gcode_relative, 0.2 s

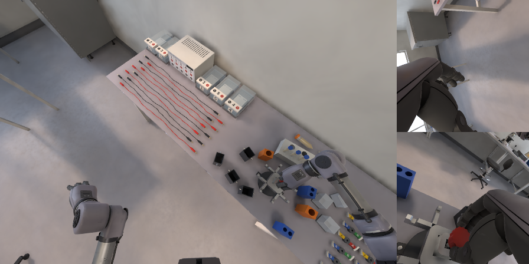R 245 -403 160, 0 0 -100, -50 87 0, 28, tips 15 23 124, 22 67 126, 5 66 126, -12 43 56, -28 39 51. L 189 449 262, -34 69 -63, -94 -21 27, 96, tips 15 12 123, 26 -105 124, 5 -106 125, -16 -106 122, -40 -102 103. Base. Camera 216 -2 917, 36 -1 -93, -3 -100 0

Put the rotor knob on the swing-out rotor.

T1 G91 G1 X-0.1 Y-0.1 Z-1.1 A0.0 B0.0 C0.0 S13.6
